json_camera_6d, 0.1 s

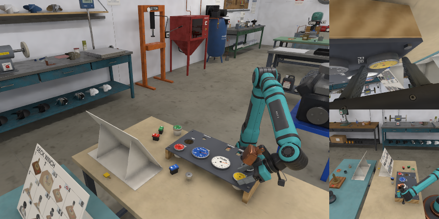R 335 292 922, -72 49 50, -31 42 -85, 69. Base. Camera 1603, -1 -90 -44
{"arm": {"position": [0.335, 0.292, 0.922], "rotation": [0.624, 0.767, 0.148, -0.312, 0.418, -0.853], "gripper": 0.069}, "base": [0.000, 0.000, 0.000]}

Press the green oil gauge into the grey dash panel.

{"arm": {"position": [0.329, 0.272, 0.922], "rotation": [0.635, 0.756, 0.159, -0.287, 0.422, -0.860], "gripper": 0.069}, "base": [0.000, 0.000, 0.000]}
